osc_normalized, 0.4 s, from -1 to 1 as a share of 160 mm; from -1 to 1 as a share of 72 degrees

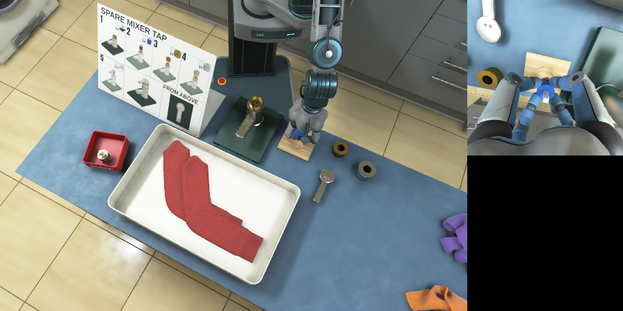R 561 91 75, 0 0 -100, -88 -48 0, 28, tips 0 -22 158, 24 0 157, 0 25 157, -23 0 157. Base. Camera 1047 -143 1057, -39 1 -92, 4 100 0

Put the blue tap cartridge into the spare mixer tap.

[-0.055, -0.089, 0.523, 0.000, -0.002, -0.004, 0.84, 0.000, 0.034, -0.022, -0.048, 0.000, -0.037, 0.000, -0.049, -0.032, 0.047, 0.000, -0.037, 0.000, 0.000, 0.000]
